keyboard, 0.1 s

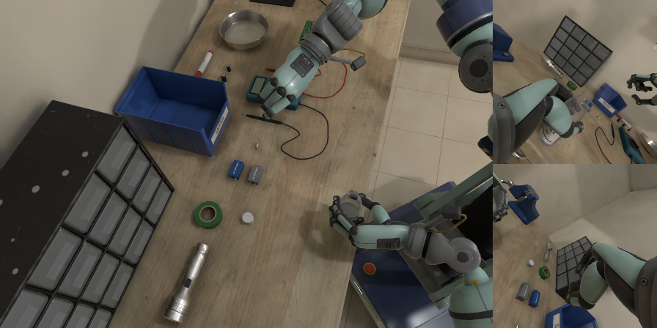R -23 587 442, -61 78 -13, -38 -44 -82, 10, tips 18 29 107, 17 65 108, 7 43 74, -10 40 66. L 122 692 287, -40 31 86, 91 0 42, 19, tips 15 -28 123, 23 -61 124, 7 -64 124, -10 -43 56. Camera 771, -10 87 48, 99 12 0

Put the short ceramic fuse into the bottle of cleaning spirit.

R> a6 f4 w8 e3 l2 L> x15
